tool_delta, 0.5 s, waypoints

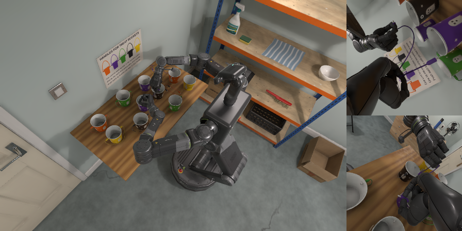R -38 1166 923, 3 100 -2, -36 -1 -93, 0, tips 18 36 106, 19 54 108, 6 45 62, -10 43 56, -22 42 51. L -161 1102 797, -92 12 37, -37 0 -93, 0, tips 17 -40 106, 19 -50 107, 7 -45 63, -10 -43 56, -22 -42 51. Base. Camera 2143, 6 85 52, 100 -7 0

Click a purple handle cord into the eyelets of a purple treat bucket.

R543561560501502492501t501513493i504485488r500500500l500500500 L509499499t502486491i503512491m500500500r500500500l500500500 B500500500
